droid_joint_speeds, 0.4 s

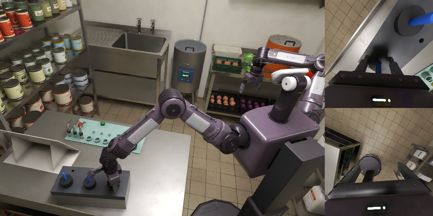R joints -35 144 46 99 -79 40 139, 484 -241 354, 0 0 -100, 0 -100 0, 110. L joints -22 134 -72 90 11 40 -151, 185 703 163, 0 0 -100, 99 16 0, 57. Torso joints 750. Base. Camera -412 714 1109, 72 -29 -63, -32 -94 6

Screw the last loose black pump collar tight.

[0.00, 0.00, 0.00, 0.00, 0.00, 0.00, 0.00, 0.00, 0.00, 0.01, 0.00, 0.02, 0.00, -0.01, 0.00, 0.38, 0.000, 0.000, 0.000, 0.000]
